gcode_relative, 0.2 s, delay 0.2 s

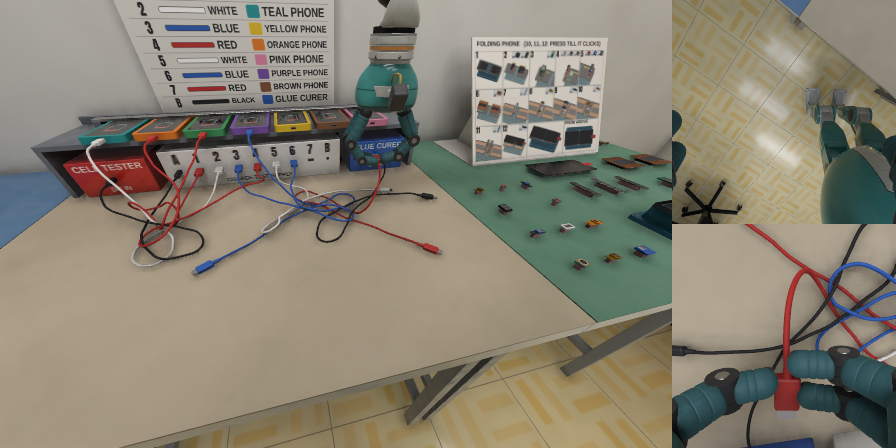R 375 -381 89, 0 0 -100, 67 74 0, 7, tips 0 -12 129, 12 10 129, -12 15 131. L 346 330 490, 0 0 -100, 0 -100 0, 126, tips 0 75 145, 12 -74 147, -12 -74 147. Base. Head -46 39. Camera 168 -62 256, 54 -56 -63, -72 -70 0

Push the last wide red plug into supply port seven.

T1 G91 G1 X31.5 Y15.8 Z20.9 A-0.6 B-0.3 C3.1 S0.1
